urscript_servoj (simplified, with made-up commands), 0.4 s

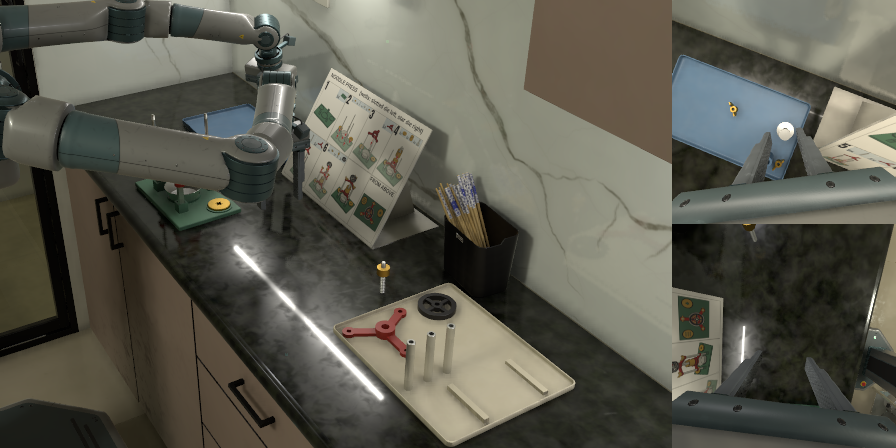R joints 77 36 -80 95 79 -92 149, 640 -200 135, 0 0 -100, -100 3 0, 79. L joints 84 11 -96 38 -97 75 -122, 852 195 114, 15 9 -98, 50 -87 0, 45. Torso joints 769. Base. Camera -197 -1746 1140, 46 72 -52, 85 -53 1
right: servoj([1.3353, 0.6302, -1.4021, 1.6539, 1.3798, -1.6109, 2.6067])
right: rq_move(99)
left: servoj([1.4713, 0.1994, -1.6749, 0.6606, -1.6875, 1.3151, -2.1267])
left: rq_move(165)
set_torso([0.769])
set_base([0.000, 0.000, 0.0000])

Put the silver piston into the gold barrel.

left: servoj([1.4463, 0.1835, -1.6773, 0.6251, -1.6912, 1.2924, -2.1418])
left: rq_move(179)
set_base([0.000, 0.000, -0.0005])
